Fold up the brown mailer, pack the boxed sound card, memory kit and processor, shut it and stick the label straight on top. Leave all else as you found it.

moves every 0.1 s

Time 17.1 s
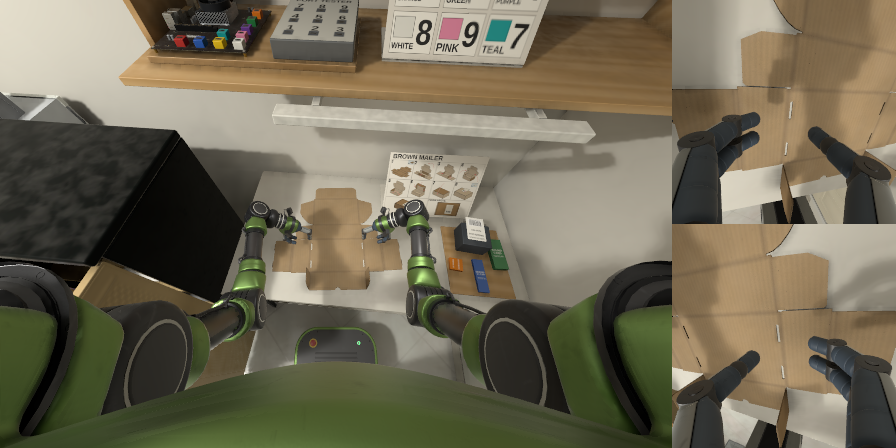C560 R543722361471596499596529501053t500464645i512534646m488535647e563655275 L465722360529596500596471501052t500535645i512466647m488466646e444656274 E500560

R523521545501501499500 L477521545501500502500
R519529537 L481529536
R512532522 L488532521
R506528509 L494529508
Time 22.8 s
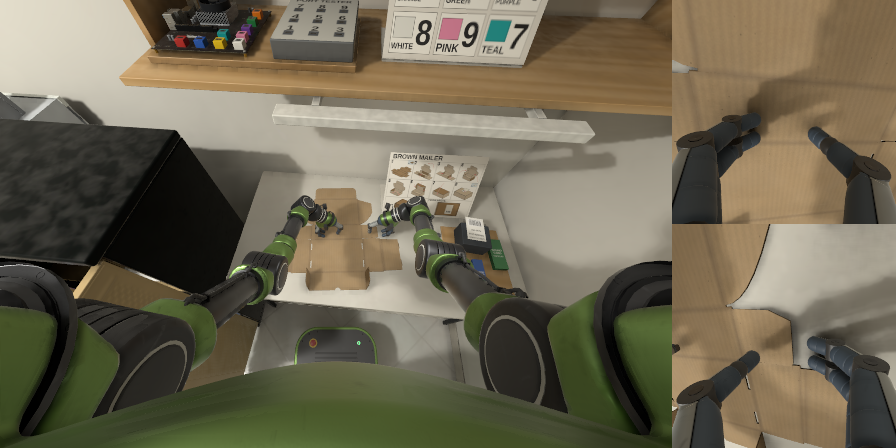C560 R551735373473596500596527502052t500464645i512533646m488534646e569641302 L497736372513599501599487501051t500535645i512467646m488467646e457645295 E500560

Rm500503501
R498502497i500504501 Lm500498502
R493502497 Li500497502m500497502
R487502497
R483502497i500503500m500502501
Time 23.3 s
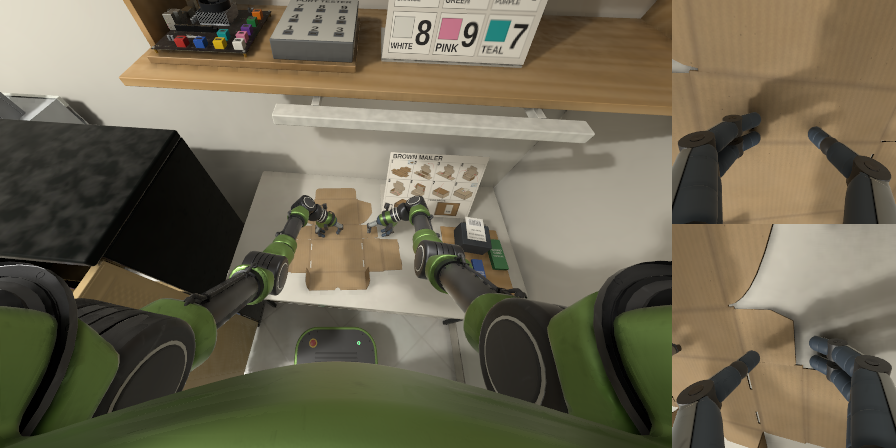C560 R551735374473596500596527502054t500464645i512536647m488536647e568641301 L497736373513599501599487502051t500535645i512467646m488467646e457645295 E500560

R482501497 Li500497501m500497501
R487497497m500500501 Lm500497501
R492492497i500499500 Li500497501
R495486498i500498500m500499500
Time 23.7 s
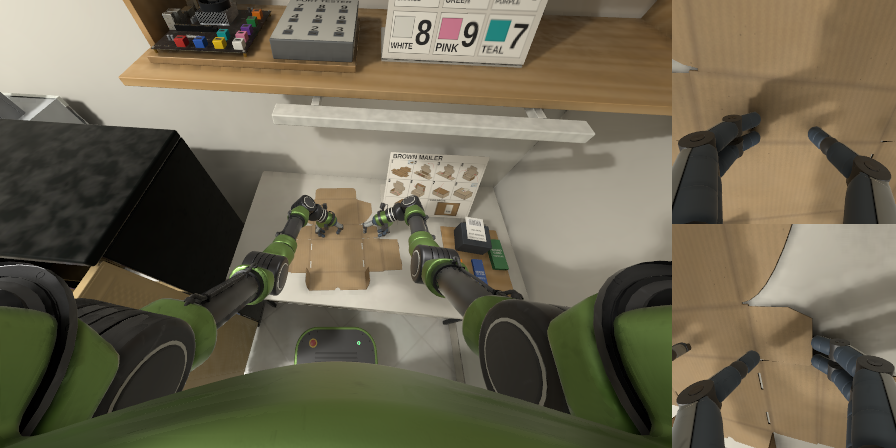C560 R546734373473596500596527502057t500464645i512538647m488538648e566643298 L497736372513599500599487502052t500535645i512467647m488467646e457645295 E500560

R494484499i500497500m500496500 Li500496501m500496501
R492484499i500496500
R491485499i500495500m500495499
R489485498i500494500m500494499
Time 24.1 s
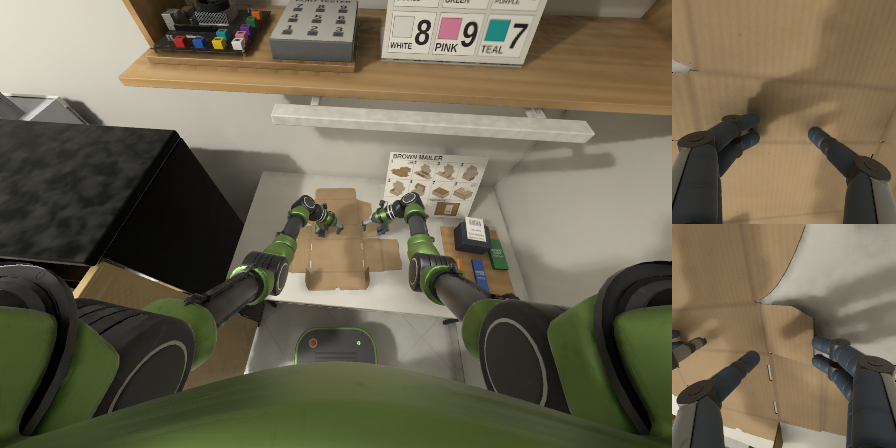C560 R544729373473596500596527502057t500464645i512538647m488539648e564646294 L496736372513599501599487502052t500535645i512466647m488466646e457645295 E500560

R488486498i500493500m500493499
R486487498m500493499
R485489498i500493499m500492499
R483490498i500492499m500492499 Lm500496501
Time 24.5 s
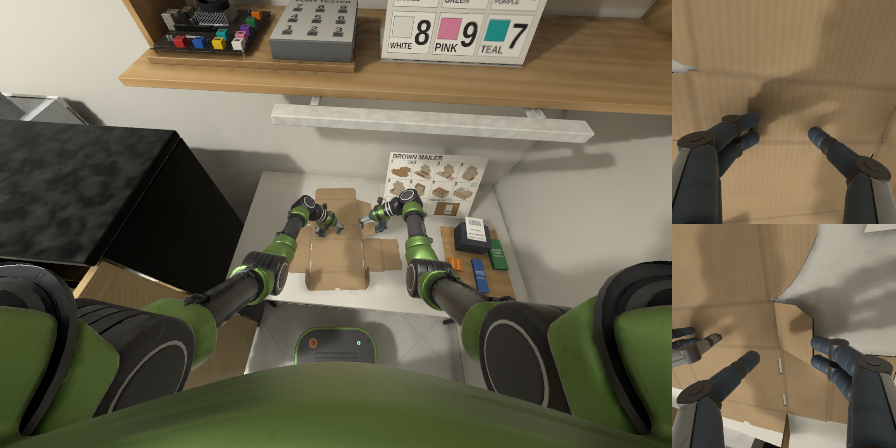C560 R540724373473596500596527502056t500464645i512537647m488537647e563648291 L496736373513599501599487502052t500535645i512466647m488466646e457645295 E500560

R485492498499500501500m500492499
R497492498i500493500m500492499
R512494499m500494500
R521501499 Li500496501
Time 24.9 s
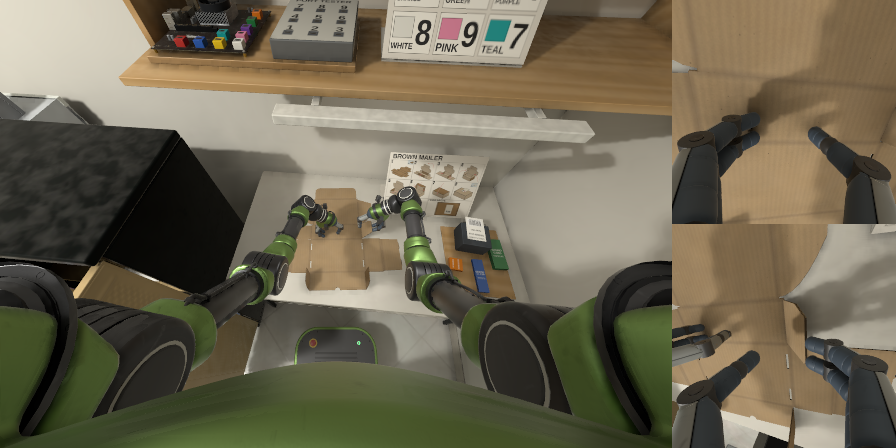C560 R538721373473596500596527501050t500464645i512531646m488531646e563649290 L497736373513599501599487502052t500535645i512466646m488466646e457645295 E500560

R523508500i500499500m500502501
R522517500i500504500m500505501 Lm500495502
R520524500i500505500
R514528500
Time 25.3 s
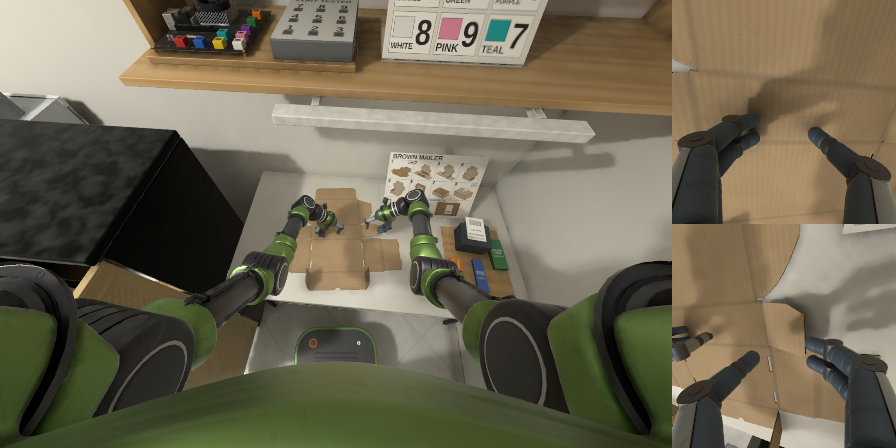C560 R547726373472596499596528501051t500464645i512532646m488533647e566647293 L497736372513599501599487502052t500535645i512466647m488466647e457645295 E500560

R507527500
R502519500 Li500495501
hold
Lm500495501
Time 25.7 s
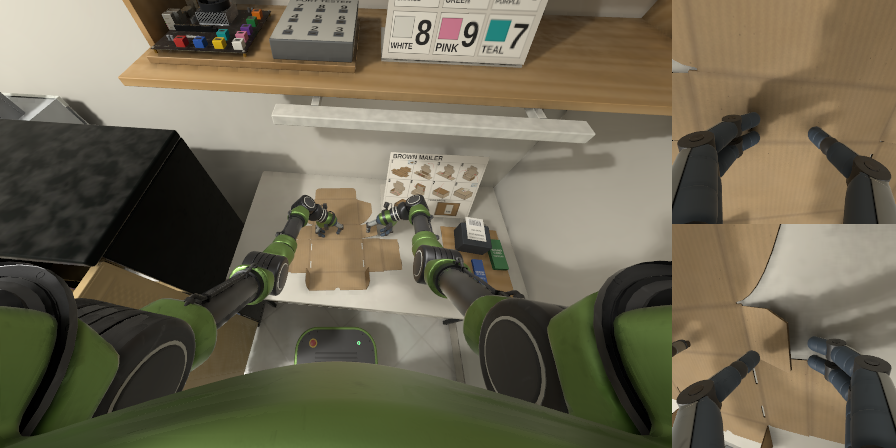C560 R549733373472596499596528501052t500464645i512534646m488534647e568643298 L497736372513599500599487502052t500535645i512466647m488466647e457645295 E500560

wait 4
Lm500495501
hold
hold
L498483498500500497500
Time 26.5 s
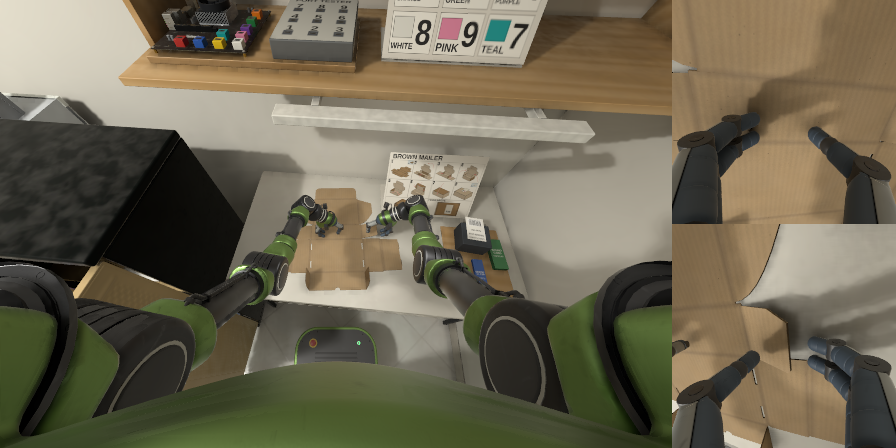C560 R549733373472596499596528501052t500464645i512534646m488534647e568643298 L497735372513599500599487502053t500535645i512465647m488465647e457645295 E500560

L497462498500500496500i500495501
L490444499500500495500i500499500m500499500
R499498498 L481444497500500496500i500503499m500503499
L464460496500500496500i500504499m500504499
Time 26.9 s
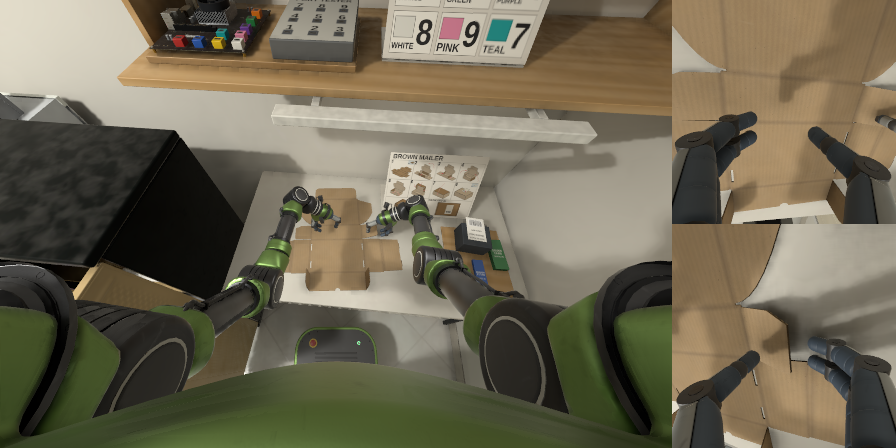C560 R549733372472596499596528501052t500464645i512534646m488534647e568643297 L493719371518598501598482502055t500535645i512463647m488463647e454650287 E500560

L449478497
L438491498499501496500
L435496499499501496500
L436502498500500496500
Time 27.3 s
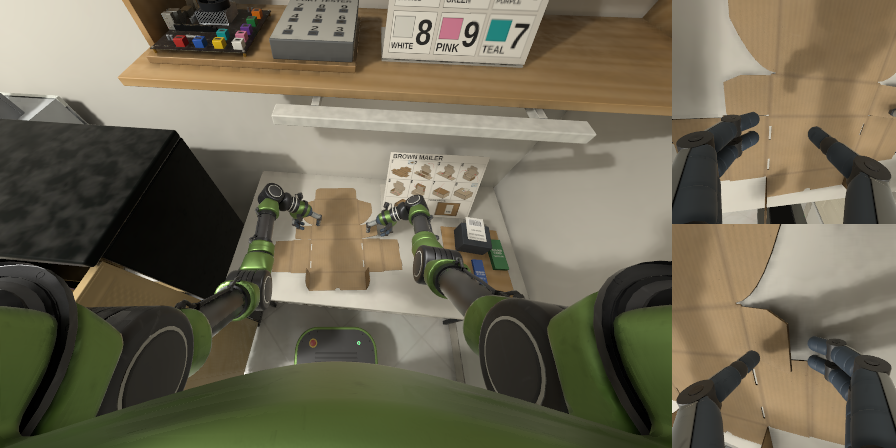C560 R549733372472596499596528501052t500464645i512534646m488534647e568643298 L472715371523597500597477501053t500535645i512465647m488465647e447651285 E500560

L441510498500500497500
L457528497500500497500
L475542498500500497500
L490545498
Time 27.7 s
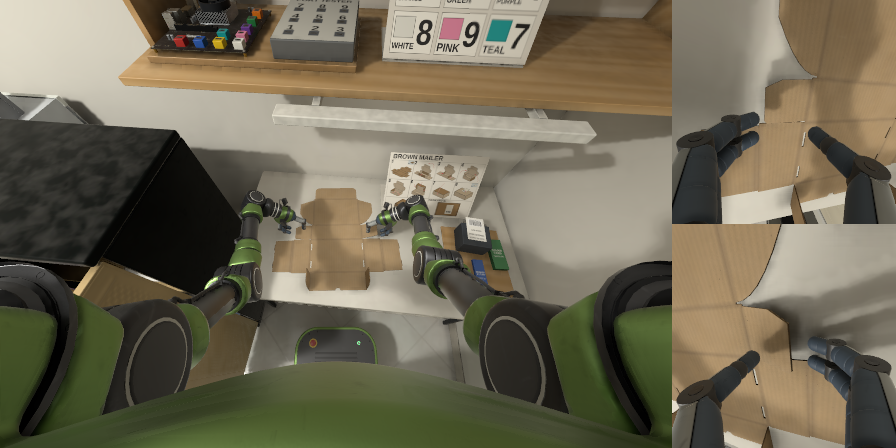C560 R549733372472596499596528501052t500464645i512534646m488534647e568643298 L458725371527596500596473501053t500535645i512465647m488465647e441649289 E500560

L497536499500500499500
L500521499
L500509499
hold
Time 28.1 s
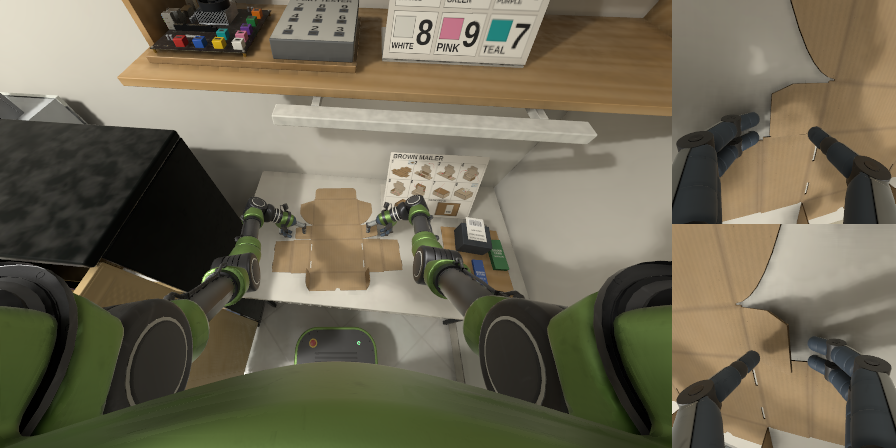C560 R549733372472596499596528501052t500464645i512534646m488534647e568643297 L458733371528596500596472501053t500535645i512465647m488465647e439646293 E500560

hold
hold
hold
hold
R504478499500500499500 L499496499
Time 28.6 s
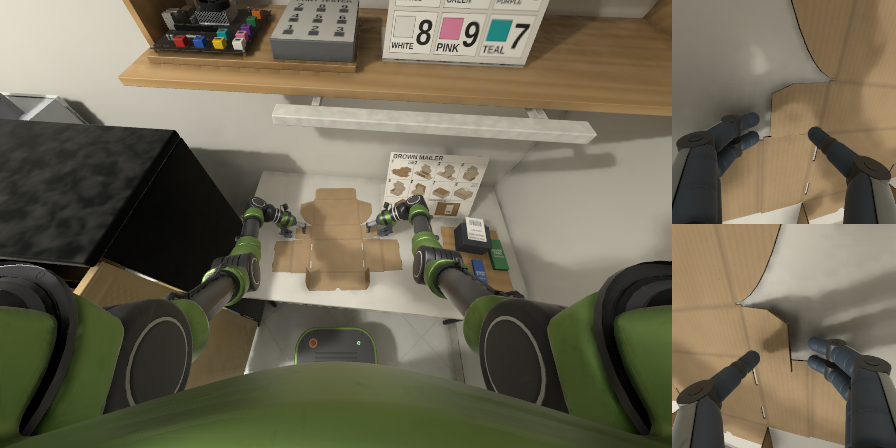C560 R549733372472596499596528501052t500464645i512534646m488534647e568643297 L458733371527596500596473501053t500535645i512465647m488465647e439646294 E500560

R505457499500500498500 L498493499
R493449498500500497500 L496491498
R475456497500500496500 L496492498
R456473497500500496500 L498499498
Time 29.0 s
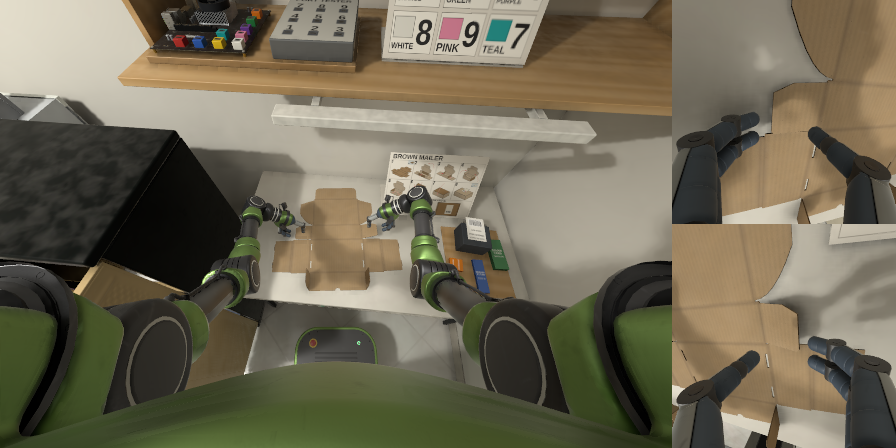C560 R549720372475597500597525501052t500464645i512534646m488534647e565649289 L457731371527596500596473501053t500535645i512465647m488465647e439647292 E500560

R443487498500500496500 L501507500
R437496498500500497500 L503513500
R436500499500500497500 L503514499
R440508498500500497500 L502510499
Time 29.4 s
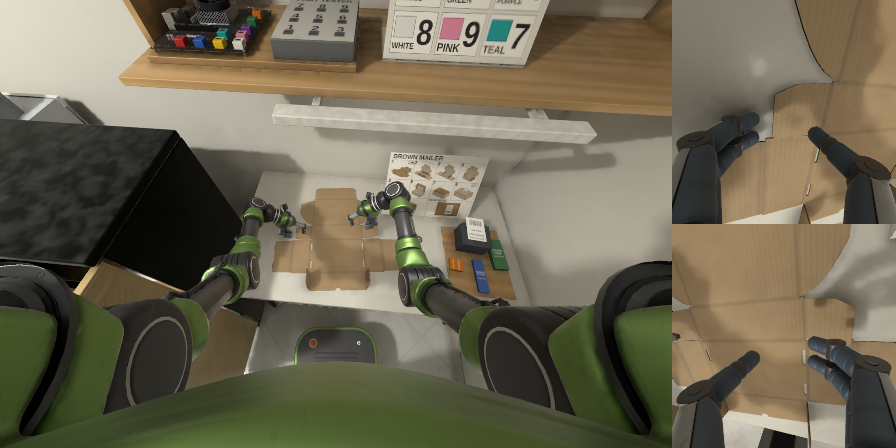C560 R527716372480598499598520501052t500464645i512534646m488534647e557650287 L458735371528596500596472501053t500535645i512465647m488465647e439645295 E500560

R447518498501500497500
R464536497501500497500
R481549499501500498500
R495548499500500498500
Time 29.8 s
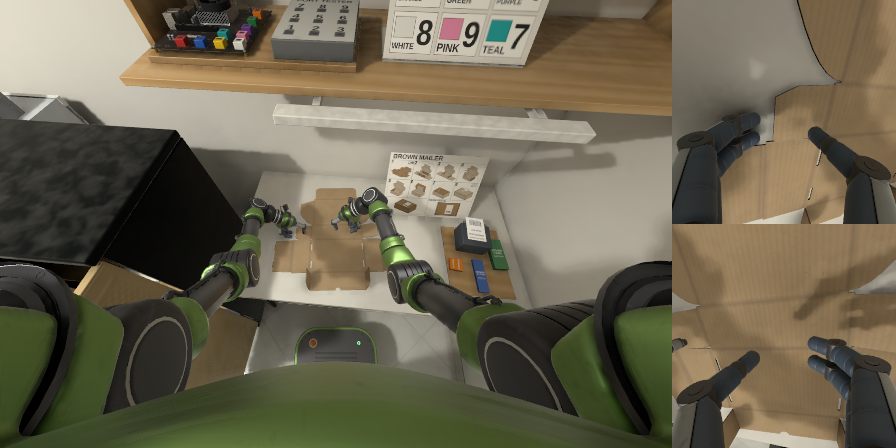C560 R512727372485599500599515501052t500464645i512534646m488534647e551648291 L458735372527596501596473501052t500535645i512466646m488466646e439644297 E500560

R499537500 Li500499501m500499501
R501521499501500499500
R501509499 Li500498501
hold
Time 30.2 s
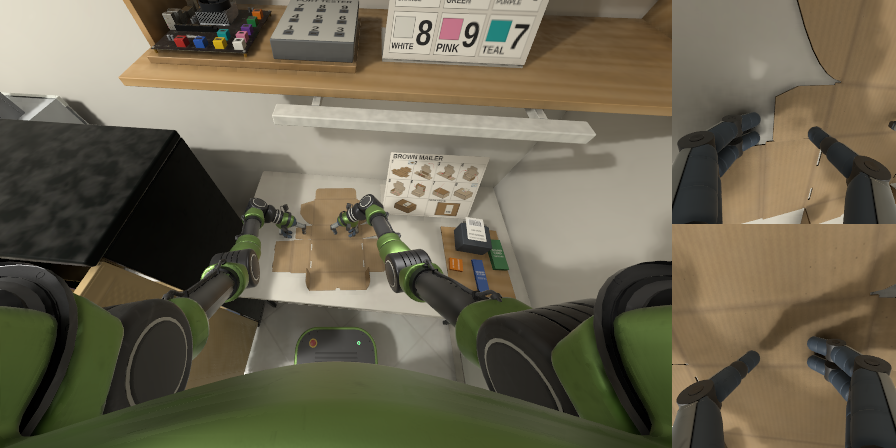C560 R512736373486599500599514501051t500464645i512533646m488533646e550645296 L457735372527596501596473501052t500535645i512466646m488466646e439644297 E500560

Rm500502501
Ri500502501m500503501 Lm500499501
L502502498
L507502498i500498501m500498501
Ri500503501m500504501 L512502498
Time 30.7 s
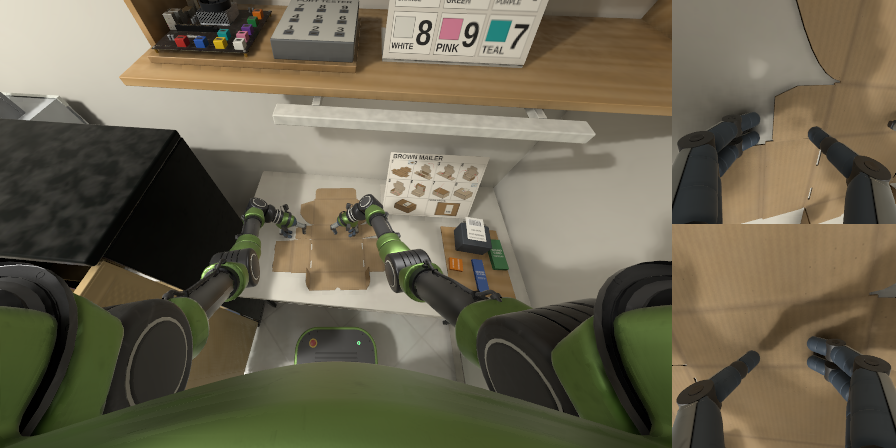C560 R512736373487599500599513501051t500464645i512533646m488533646e550645296 L458735372527596501596473501053t500535645i512465647m488465647e439644297 E500560

L517502498
Ri500503502m500504501 L518501498
L514497498
Rm500505502 L508491498
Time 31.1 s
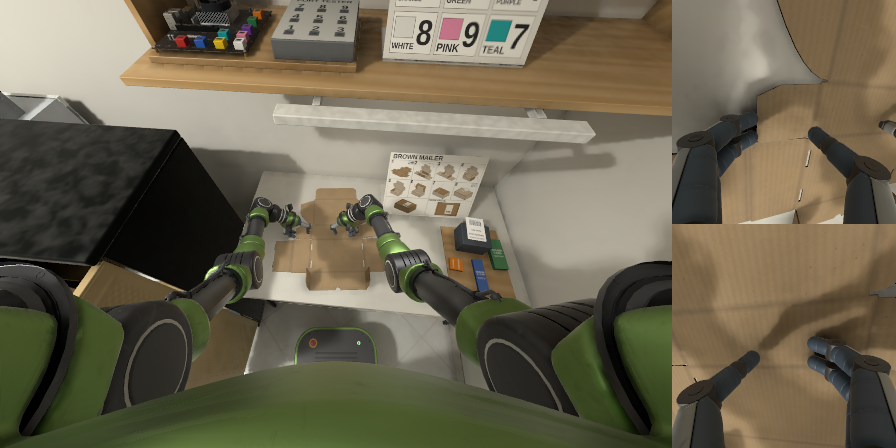C560 R512736373487599500599513501052t500464645i512534646m488533646e550645296 L463735372526596501596474501055t500535645i512463647m488463647e441645296 E500560

Ri500503502 L506487498i500502500m500503500
L507484498i500504499
Ri500503501m500505501 L509484498i500505499m500506499
L511484498i500506499
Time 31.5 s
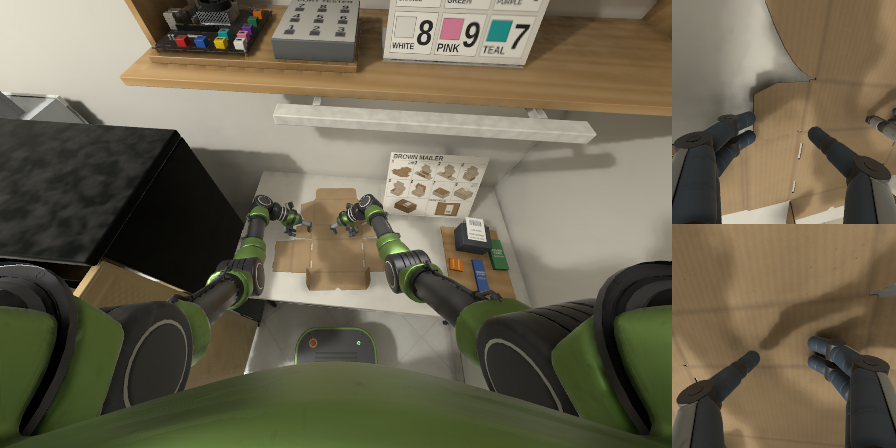C560 R512736373487599500599513501052t500464645i512534647m488534647e550645296 L464730372527596501596473501057t500535645i512461647m488461647e443648292 E500560

Ri500503501m500505501 L512485498i500507499m500507499
Ri500503501 L513487499i500508499m500508499
L514488499i500508499m500508499
L515489499i500508499m500508499
